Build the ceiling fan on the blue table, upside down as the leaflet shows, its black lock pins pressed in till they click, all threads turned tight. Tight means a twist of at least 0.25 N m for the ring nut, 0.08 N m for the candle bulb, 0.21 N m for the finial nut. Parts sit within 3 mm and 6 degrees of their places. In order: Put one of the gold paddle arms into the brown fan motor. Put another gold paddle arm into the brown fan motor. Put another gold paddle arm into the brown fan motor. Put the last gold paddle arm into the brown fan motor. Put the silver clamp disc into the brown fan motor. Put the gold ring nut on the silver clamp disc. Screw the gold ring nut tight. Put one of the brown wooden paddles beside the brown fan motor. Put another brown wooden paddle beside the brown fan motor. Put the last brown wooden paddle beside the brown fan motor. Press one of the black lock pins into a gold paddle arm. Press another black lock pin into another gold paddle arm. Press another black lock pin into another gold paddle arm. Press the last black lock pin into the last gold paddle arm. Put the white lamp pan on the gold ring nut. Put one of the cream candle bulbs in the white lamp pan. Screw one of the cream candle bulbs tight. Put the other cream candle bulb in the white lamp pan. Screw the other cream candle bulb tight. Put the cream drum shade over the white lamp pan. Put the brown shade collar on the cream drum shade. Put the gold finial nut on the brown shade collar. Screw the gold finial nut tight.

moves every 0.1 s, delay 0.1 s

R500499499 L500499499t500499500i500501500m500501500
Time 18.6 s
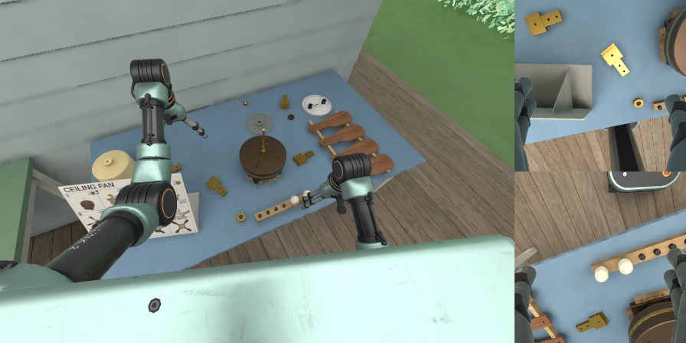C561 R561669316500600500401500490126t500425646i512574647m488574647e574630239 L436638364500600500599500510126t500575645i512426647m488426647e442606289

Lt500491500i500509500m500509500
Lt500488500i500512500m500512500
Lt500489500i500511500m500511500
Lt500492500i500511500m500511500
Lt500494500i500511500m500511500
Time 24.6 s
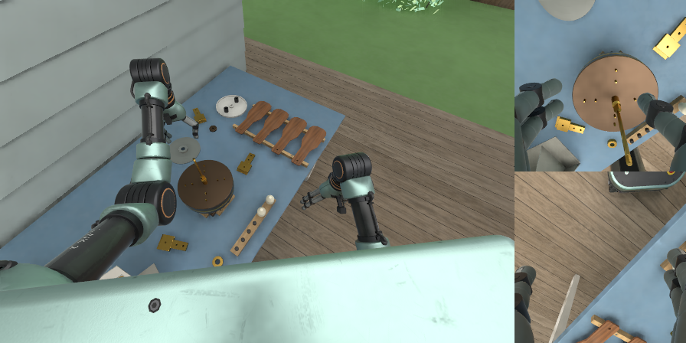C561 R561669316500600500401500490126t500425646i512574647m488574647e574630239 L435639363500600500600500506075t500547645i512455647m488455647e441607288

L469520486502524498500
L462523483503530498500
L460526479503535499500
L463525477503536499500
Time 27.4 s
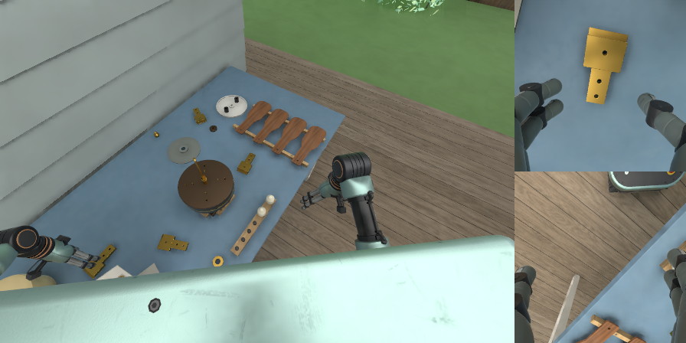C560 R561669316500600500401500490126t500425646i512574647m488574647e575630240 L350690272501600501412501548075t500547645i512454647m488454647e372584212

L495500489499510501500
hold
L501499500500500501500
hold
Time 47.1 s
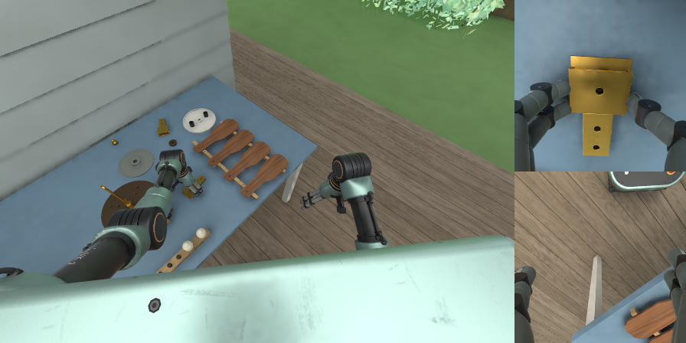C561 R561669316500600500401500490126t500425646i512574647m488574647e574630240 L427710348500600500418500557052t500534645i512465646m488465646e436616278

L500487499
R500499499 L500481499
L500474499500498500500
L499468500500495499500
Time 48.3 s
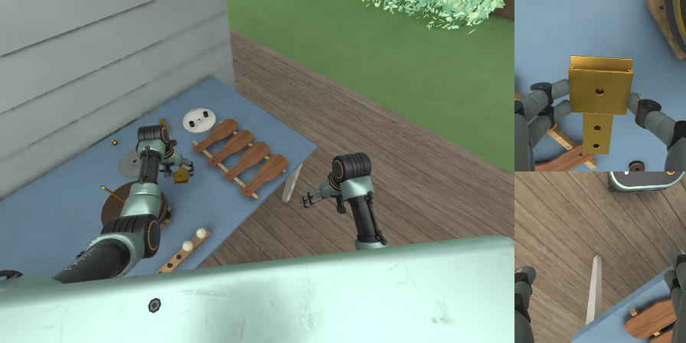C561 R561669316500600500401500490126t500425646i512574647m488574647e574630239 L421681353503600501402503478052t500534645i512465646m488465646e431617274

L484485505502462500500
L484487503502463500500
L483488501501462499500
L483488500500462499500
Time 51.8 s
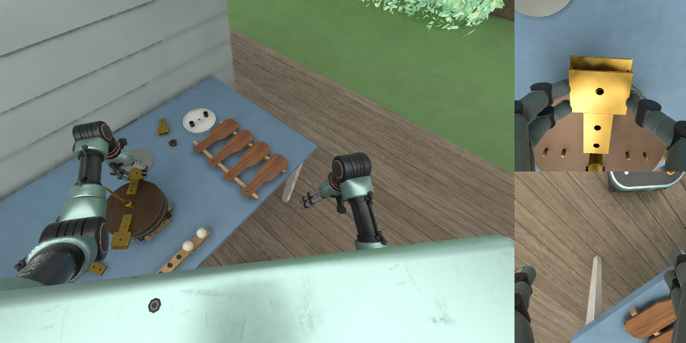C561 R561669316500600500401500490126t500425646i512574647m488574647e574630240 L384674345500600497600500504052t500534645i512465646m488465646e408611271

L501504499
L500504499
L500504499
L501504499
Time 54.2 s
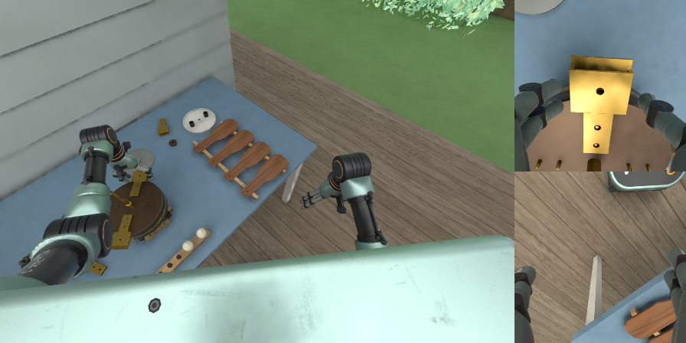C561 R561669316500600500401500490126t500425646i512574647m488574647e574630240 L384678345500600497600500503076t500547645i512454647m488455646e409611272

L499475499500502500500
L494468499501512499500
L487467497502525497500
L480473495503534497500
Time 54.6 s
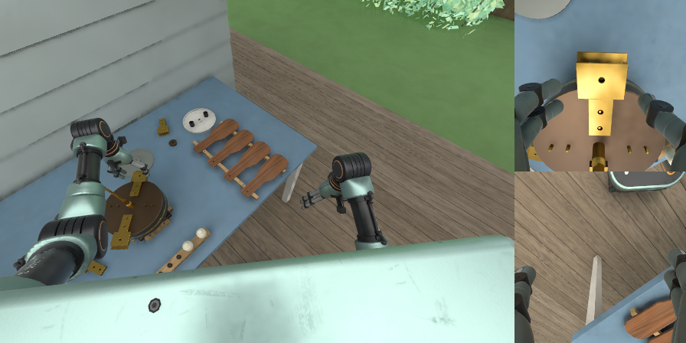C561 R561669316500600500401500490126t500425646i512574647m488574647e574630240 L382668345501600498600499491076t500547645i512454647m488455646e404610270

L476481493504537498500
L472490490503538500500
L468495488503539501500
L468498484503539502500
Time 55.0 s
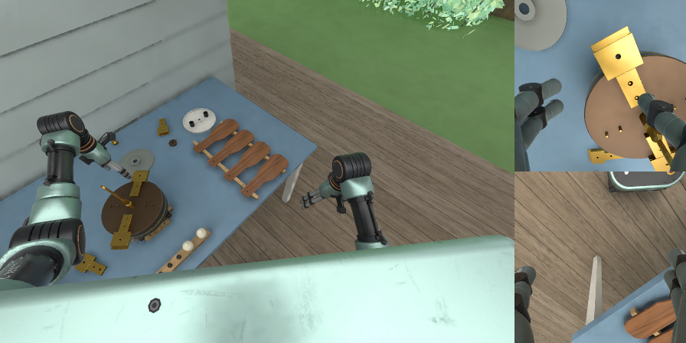C561 R561669316500600500401500490126t500425646i512574647m488574647e574630240 L371661342502600502579499439076t500547645i512454647m488455646e396606266

L469500482503538502500
L471500480501538502500
L473501478500539502500
L476501477500539501500
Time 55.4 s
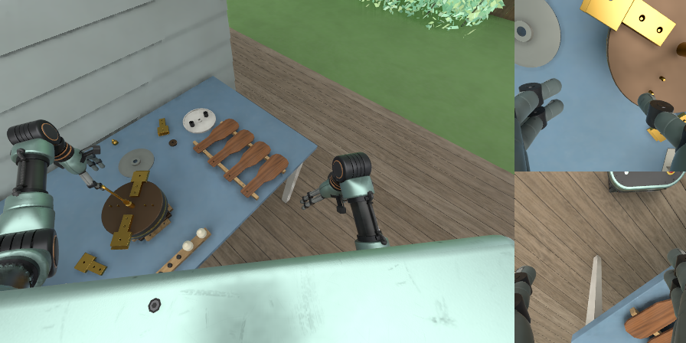C561 R561669316500600500401500490126t500425646i512574647m488574647e574630240 L357661335501600503533503406076t500547645i512454647m488455646e389603259

L477501476500539501500
L479501476500538501500
L479502475499539501500
L479502475499539501500
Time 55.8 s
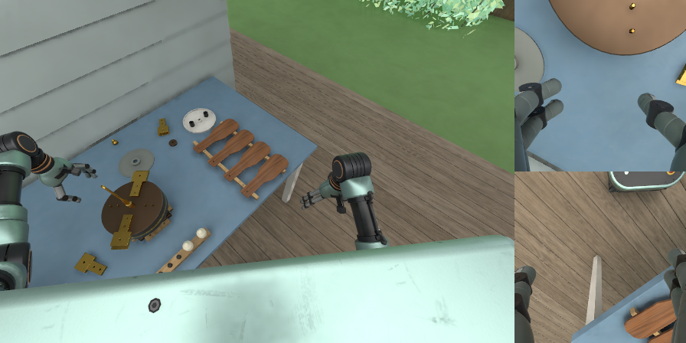C561 R561669316500600500401500490126t500425646i512574647m488574647e574630240 L347663325502600502475503403076t500547645i512454647m488455646e383600252

L479502475500539501500
L480503476500536501500
L482502477499535502500
L486501482499529502500
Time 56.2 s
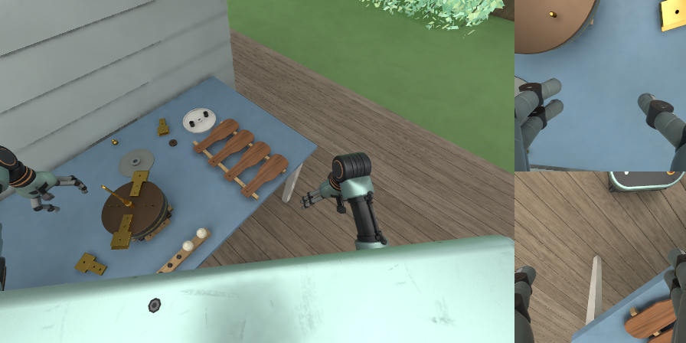C561 R561669316500600500401500490126t500425646i512574647m488574647e574630240 L337664314501600501427501431076t500547645i512454647m488455646e378597246

L490501486500521501500
L495500492500512500500
hold
L501498499
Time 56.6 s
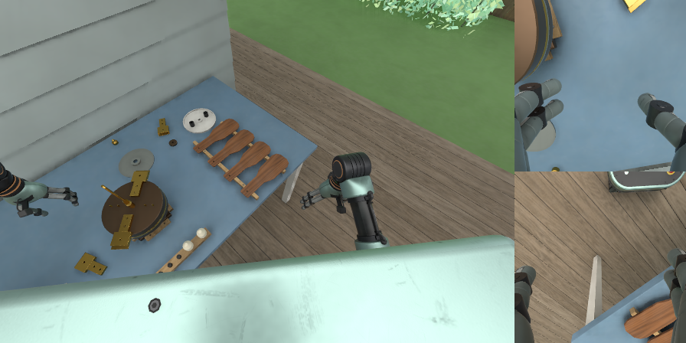C560 R561669316500600500401500490126t500425646i512574647m488574647e574630240 L333665310500600500412500453076t500547645i512454647m488455646e377595244

hold
hold
B504499499
B511497497
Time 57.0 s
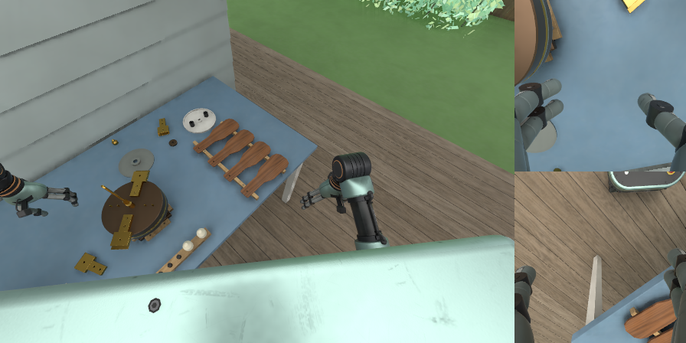C560 R561669316500600500401500490126t500425646i512574647m488574647e575630241 L333665310500600500412500453076t500547645i512454647m488455646e377595245

B520495495
B529493493
B538491490
B546489488
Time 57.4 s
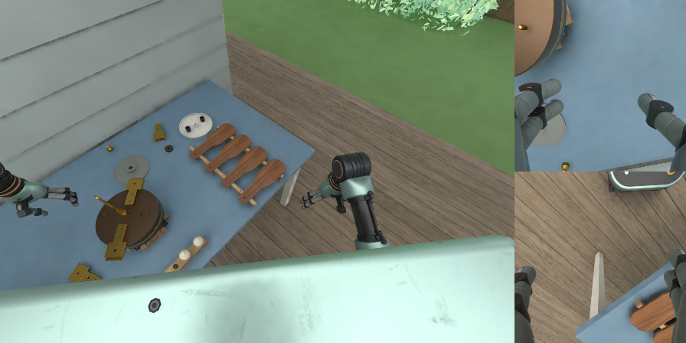C560 R561669317500600500401500490126t500425646i512574647m488574647e575630242 L333665311500600500412500453076t500547645i512454647m488455646e377596246

B551487487
B556486486
B560485485
B564484484
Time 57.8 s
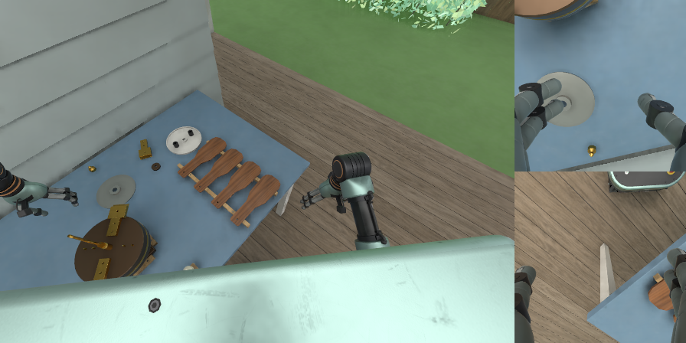C560 R561669317500600500401500490126t500425646i512574647m488574647e575630241 L333665310500600500412500453076t500547645i512454647m488455646e377595245

B565483483
B565483483
B564484484
B562485485
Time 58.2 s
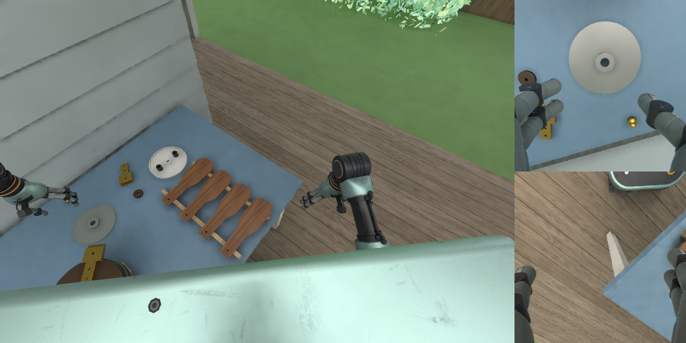C561 R561669316500600500401500490126t500425646i512574647m488574647e574630239 L333665309500600500412500453076t500547645i512454647m488455646e377595243

B559485485
B553486486
B547488487
B541490489
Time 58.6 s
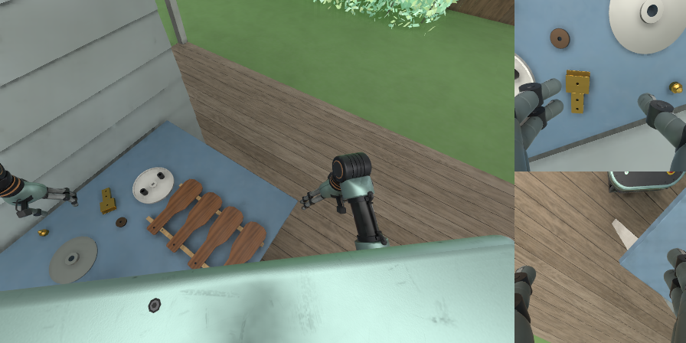C561 R561669315500600500401500490126t500425646i512574647m488574647e574630239 L333665309500600500412500453076t500547645i512454647m488455646e377595243

L501498498 B532492492
B524494494
B515496496
hold
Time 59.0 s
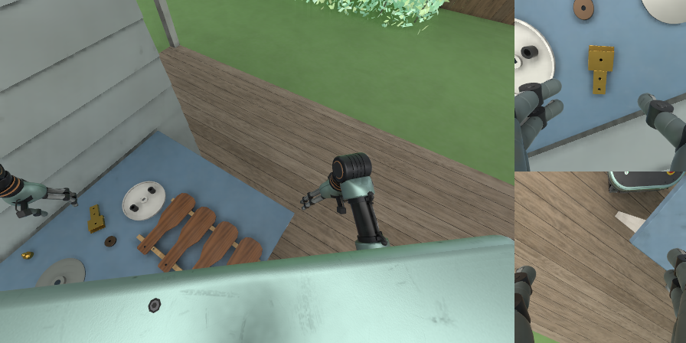C561 R561669315500600500401500490126t500425646i512574647m488574647e574629238 L333665309500600500412500453076t500547645i512454647m488455646e376595242

hold
hold
hold
hold
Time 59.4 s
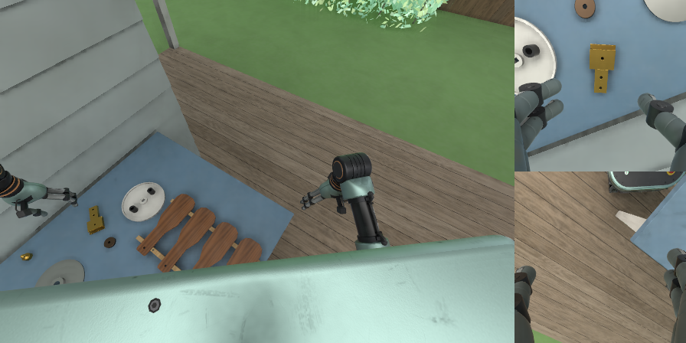C560 R561669316500600500401500490126t500425646i512574647m488574647e575630241 L333665310500600500412500453076t500547645i512454647m488455646e377595245

hold
hold
hold
hold
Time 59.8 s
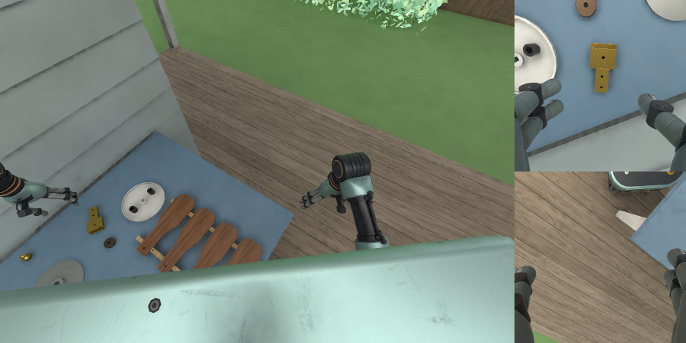C561 R561669316500600500401500490126t500425646i512574647m488574647e574630240 L333665310500600500412500453076t500547645i512454647m488455646e377595244

hold
R501504500e500504501 L501503499e501505502
R501511500e500512501 L501510500e501512502
R501518500e499519501 L502517500e501519501
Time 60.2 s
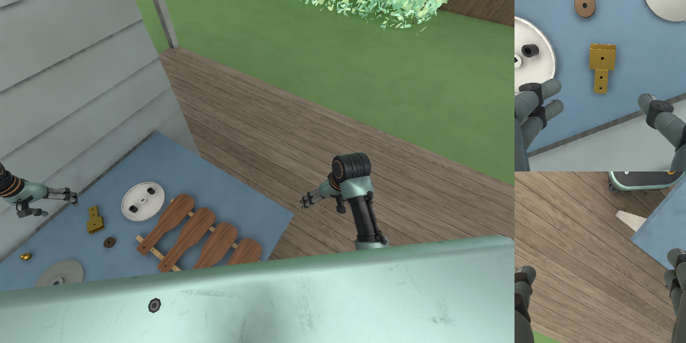C560 R561669316500600500401500490126t500425646i512574647m488574647e574630240 L333665310500600500412500453076t500547645i512454647m488455646e377596244

R501524499e499522500 L502523499e502523502
R501525499e499522499 L501525499e502524502
R501523499e499521500 L501522499e501522502
R501521499e499520500 L501520499e501521501
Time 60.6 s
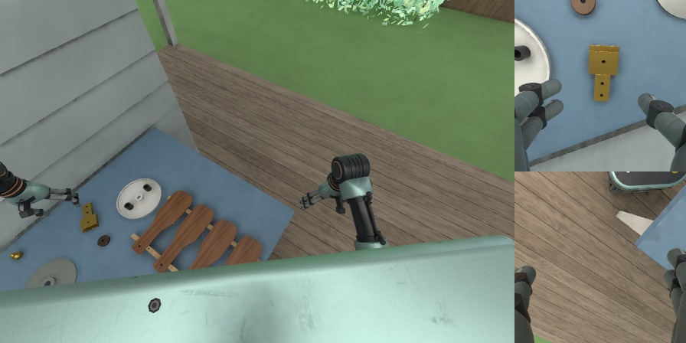C561 R561671316500600500401500490126t500425646i512574647m488574647e574630240 L333667310500600500412500453076t500547645i512454647m488455646e378596245

R501519499e500520501 L501518499e500520501
R501519499e500520501 L501517499e500520501
R501519500e500520501 L501518499e500520501
R501517499e500520501 L501517499e500520500
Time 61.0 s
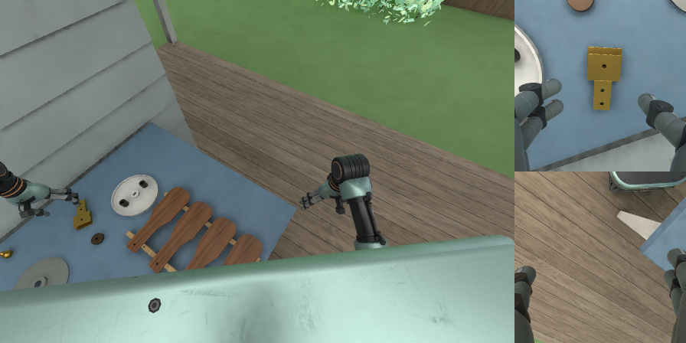C561 R561671316500600500401500490126t500425646i512574647m488574647e574630240 L333667310500600500412500453076t500547645i512454647m488455646e378596245

R501511499e501519503 L501510499e498516499
hold
L501499499
hold
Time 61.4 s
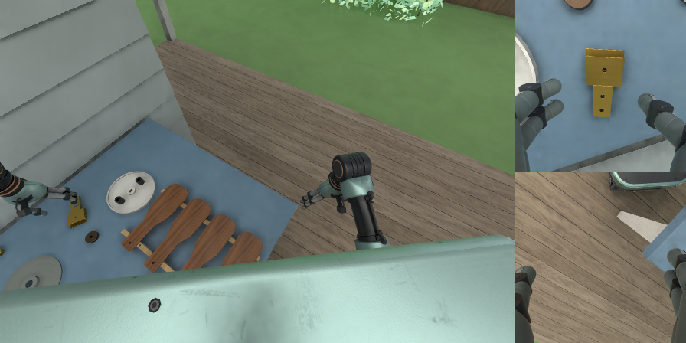C561 R561669316500600500401500490126t500425646i512574647m488574647e575630240 L333665310500600500412500453076t500547645i512454647m488455646e377595244

hold
hold
L500511499
L499525498
L498535498
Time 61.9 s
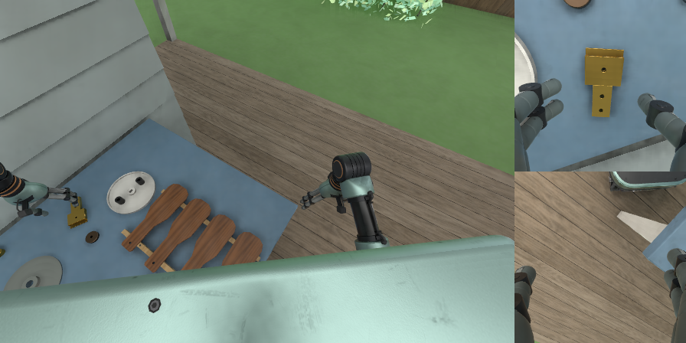C560 R561669316500600500401500490126t500425646i512574647m488574647e574630240 L333669310501600500412500453076t500547645i512454647m488455646e379597246

L498538499
L500531499
L501520499
L501509499
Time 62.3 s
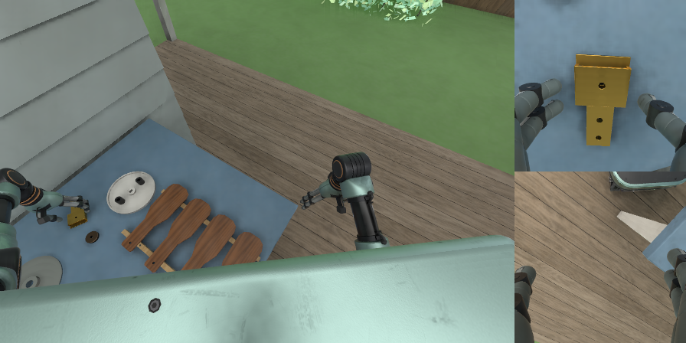C561 R561669316500600500401500490126t500425646i512574647m488574647e574630240 L332683309501600500412501453076t500547645i512454647m488455646e383600254

R501499499 L501502499
hold
hold
hold
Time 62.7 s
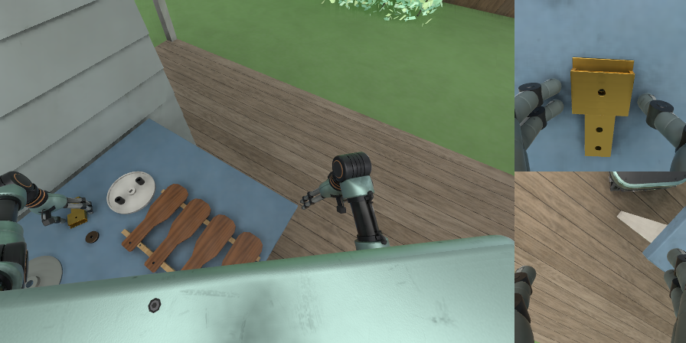C561 R561669316500600500401500490126t500425646i512574647m488574647e574630240 L332685309500600500412500453076t500547645i512454646m488455646e384600255

hold
Lt500491500i500509500m500509500
Lt500487500i500512500m500512500
Lt500488500i500512500m500512500
Lt500497500i500503500m500503500
Lt500488498i500509499m500509499
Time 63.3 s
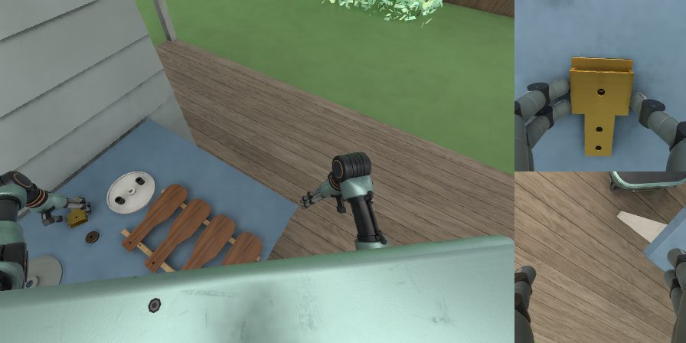C561 R561669316500600500401500490126t500425646i512574647m488574647e574630240 L332685309500600500412500453056t500537645i512463647m488464646e384600255

Lt500475493i500518496m500519496
Lt500467488i500525493m500526493
Lt500470489i500524494
Lt500468489i500527494m500528493
Lt500470490i500526494m500527493
Lt500471490i500525494m500526493
Lt500472491i500524494m500525494
hold
L501498499
L500496499t500473492i500523495
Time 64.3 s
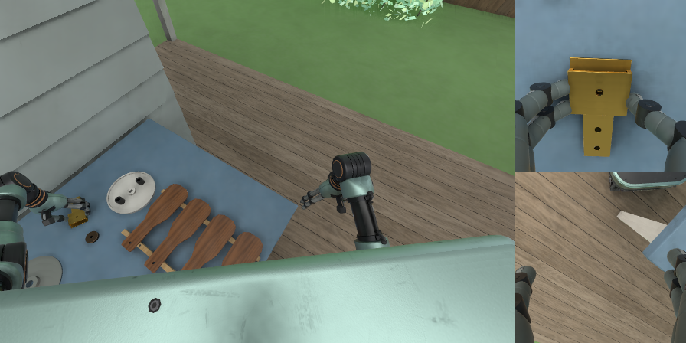C561 R561669316500600500401500490126t500425646i512574647m488574647e574630240 L332685309500600500412500453052t500533645i512465646m488465646e384600254

L500490499
L501482499m500524495
L501476499
L501471499
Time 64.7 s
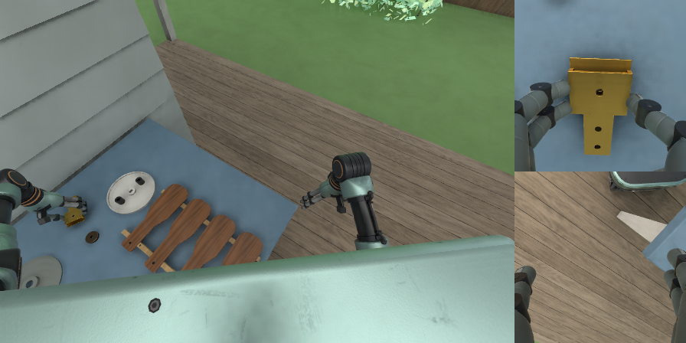C561 R561669316500600500401500490126t500425646i512574647m488574647e575630240 L332679309500600500412500453052t500534645i512465646m488465647e382599250

L501467499
L501463499
L501461500
L501458500
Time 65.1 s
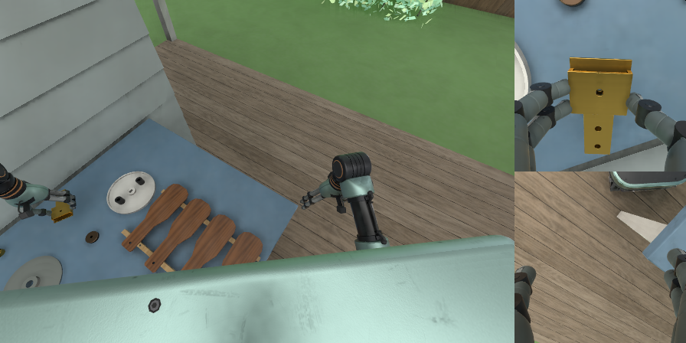C561 R561669316500600500401500490126t500425646i512574647m488574647e575630240 L332664310500600500412500453052t500534645i512465646m488465647e376595244

L501461499t500474492i500522495m500523494
L502469498
L502480498
L501491499
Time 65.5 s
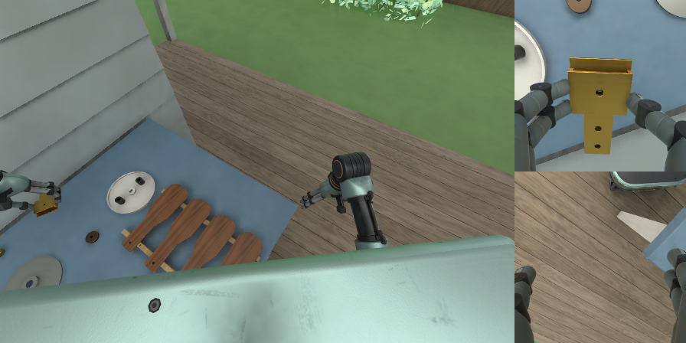C560 R561669316500600500401500490126t500425646i512574647m488574647e574630240 L332651309500600500412500453052t500534645i512465646m488465647e372589241

hold
hold
L502498499
hold
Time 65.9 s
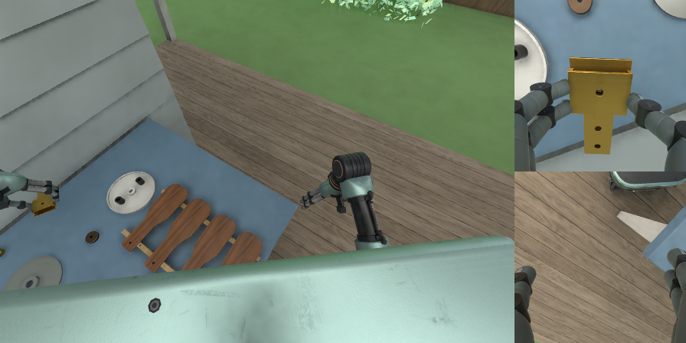C561 R561669316500600500401500490126t500425646i512574647m488574647e575630240 L332650309500600500412500453052t500534645i512465646m488465647e372588241

hold
hold
hold
B499500506
B497500517
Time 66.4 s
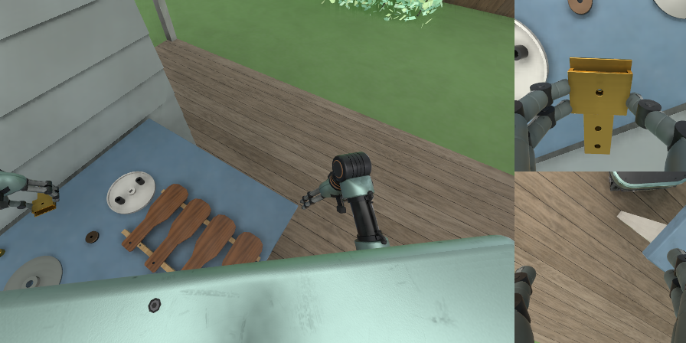C561 R561669316500600500401500490126t500425646i512574647m488574647e574630240 L332650309500600500412500453052t500534645i512465646m488465647e372588240

B495500529
B493501541
B491501551
B490501560
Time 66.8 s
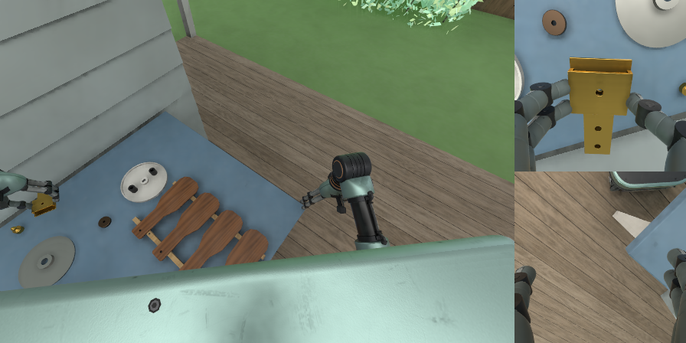C561 R561669316500600500401500490126t500425646i512574647m488574647e574630240 L332650309500600500412500453052t500534645i512465646m488465647e372588240

B489500566
B488500572
B487500575
B487500577
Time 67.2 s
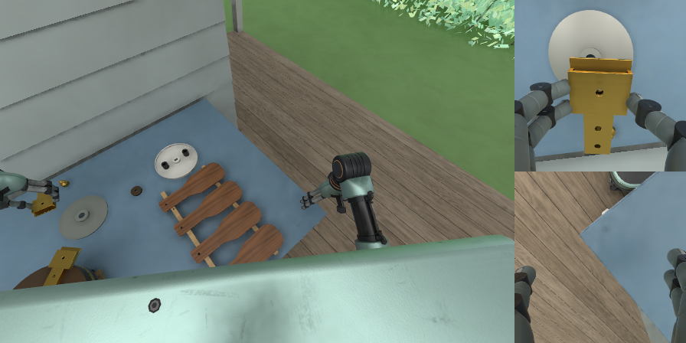C561 R561669316500600500401500490126t500425646i512574647m488574647e575630240 L332650309500600500412500453052t500534645i512465646m488465647e372588240

B487500577
B488500573
B489501569
B490501563
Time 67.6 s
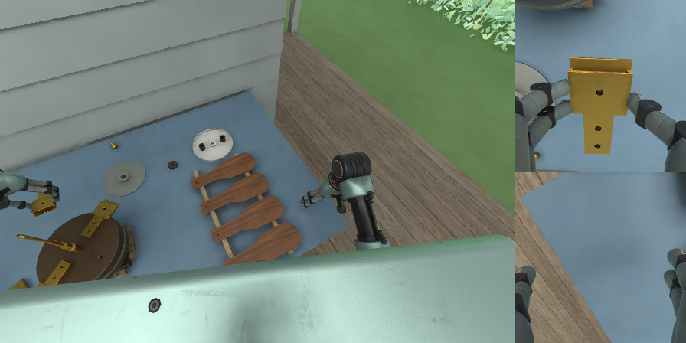C560 R561669316500600500401500490126t500425646i512574647m488574647e575630240 L332650310500600500412500453052t500534645i512465646m488465647e372588241

B491500553
B493500543
B495500533
B497500521
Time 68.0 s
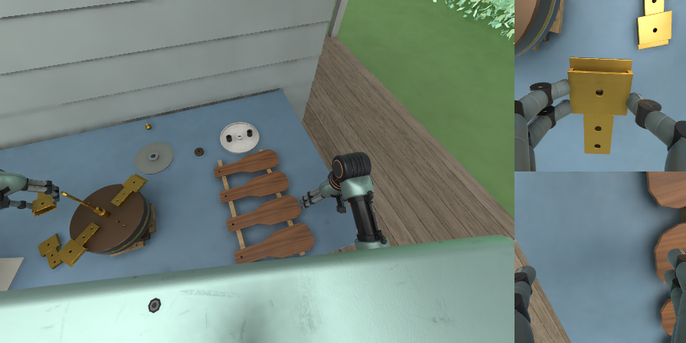C560 R561669316500600500401500490126t500425646i512574647m488574647e575630241 L332650310500600500412500453052t500534645i512465646m488465647e372588241

B498500509
hold
hold
hold
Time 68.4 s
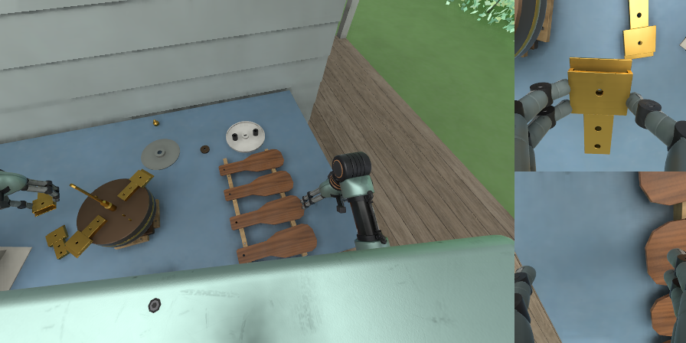C561 R561669316500600500401500490126t500425646i512574647m488574647e574630240 L332650309500600500412500453052t500534645i512465646m488465647e372588241

hold
L509492506502497500500
L518484514503494500500
L528477521504492499500
L536472526506490498500
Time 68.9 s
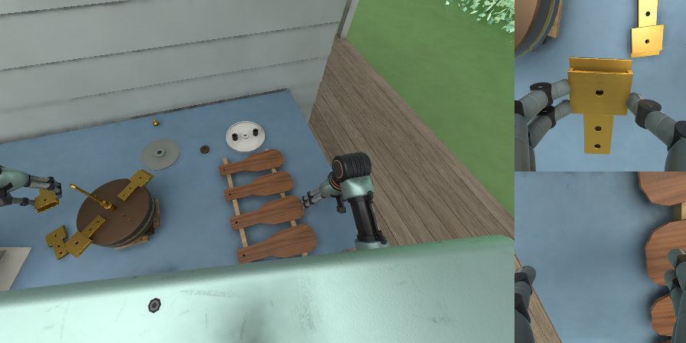C560 R561669316500600500401500490126t500425646i512574647m488574647e575630240 L337646314500600503415502448052t500534645i512465646m488465647e372588241

L541471528507488498500
L545471528508487497500
L548475525508489496500
L551478522508490495500
